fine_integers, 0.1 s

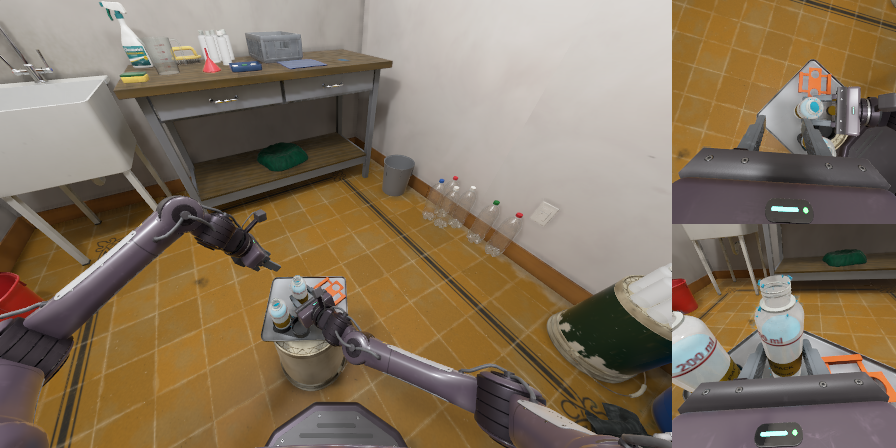R 514 122 458, 70 60 -39, 65 -76 0, 49. L 538 196 609, 29 -35 -89, -76 -64 0, 52. Base. Camera 136 2 1150, 72 0 -69, 0 -100 0
51432,12182,45778,-21970,-8174,-14512,4899,53804,19594,60918,26101,-12134,6191,5160,0,0,0

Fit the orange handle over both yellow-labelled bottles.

51488,12134,46182,-21960,-8186,-14545,4459,53796,19587,60929,26101,-12135,6192,5160,7,-6,0
